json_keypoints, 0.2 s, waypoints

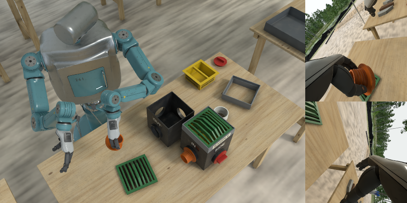R 610 -218 274, 13 -63 -77, 98 21 0, 96, tips 15 -12 123, 21 106 124, 4 106 125. L 573 36 227, -10 4 -99, -97 21 11, 50, tips 16 -15 124, 21 -80 125, 3 -80 125. Base. Camera 1319 -16 1397, -60 20 -78, 35 94 -3
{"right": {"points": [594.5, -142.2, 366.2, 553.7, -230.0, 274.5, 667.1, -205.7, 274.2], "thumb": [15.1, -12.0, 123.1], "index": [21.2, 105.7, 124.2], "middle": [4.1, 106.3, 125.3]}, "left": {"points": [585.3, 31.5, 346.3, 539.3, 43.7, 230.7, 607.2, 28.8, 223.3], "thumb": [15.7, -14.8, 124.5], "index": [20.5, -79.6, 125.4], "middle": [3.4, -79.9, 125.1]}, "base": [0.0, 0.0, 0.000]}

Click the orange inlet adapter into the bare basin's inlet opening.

{"right": {"points": [594.2, -142.2, 366.8, 553.4, -230.0, 275.2, 666.9, -205.7, 274.8], "thumb": [15.0, -12.0, 123.1], "index": [21.2, 105.6, 124.3]}, "left": {"points": [620.8, 66.7, 375.0, 573.6, 60.7, 261.4, 627.3, 52.4, 252.9], "thumb": [17.7, -58.9, 109.5], "index": [20.0, -48.7, 117.4], "middle": [4.2, -63.2, 120.4]}}
